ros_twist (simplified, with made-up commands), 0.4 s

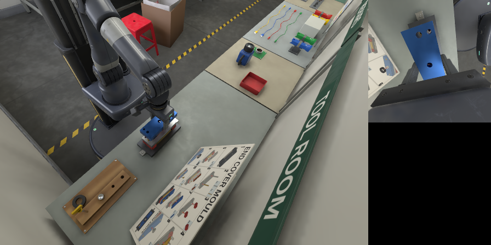R 450 -57 127, 0 0 -100, -100 0 0, 58. Base. Camera 711 -314 721, -26 46 -85, 78 62 9

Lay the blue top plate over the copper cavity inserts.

twist: {linear: {x: 0.000, y: -0.003, z: -0.010}, angular: {x: 0.00, y: 0.00, z: -0.02}}
gripper: {position: 0.048}
cmd_vel: {linear: {x: 0.000, y: 0.000}, angular: {z: 0.000}}
